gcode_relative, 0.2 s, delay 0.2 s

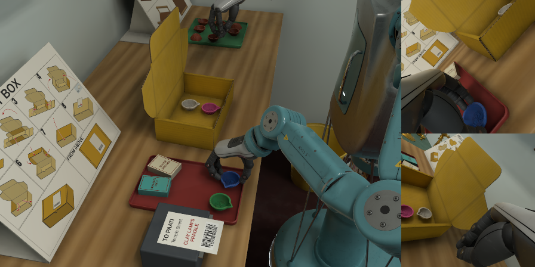R 489 -219 173, 14 10 -98, 79 58 17, 0, tips 14 39 124, 21 48 125, 4 49 125. L 380 237 31, 0 0 -100, -98 17 0, 41, tips 15 -17 124, 21 -73 125, 4 -73 125. Base. Camera 311 893 700, 16 -76 -64, -98 -21 0

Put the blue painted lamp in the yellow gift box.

T2 G91 G1 X18.5 Y-3.8 Z26.5 A-0.1 B-0.1 C-5.2 S26.4
T2 M100 (thumb) -0.1 1.5 0.3
T2 M100 (index) 0.1 -1.8 -0.2
